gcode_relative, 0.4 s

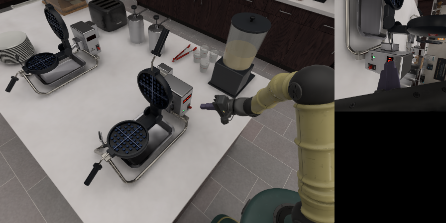R 566 -194 267, 84 19 -50, 43 32 84, 0. Camera 324 353 956, 40 -47 -79, -75 -66 2

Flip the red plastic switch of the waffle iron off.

G91 G1 X36.2 Y-42.5 Z-76.4 A9.4 B-7.7 C-11.7 S0.2
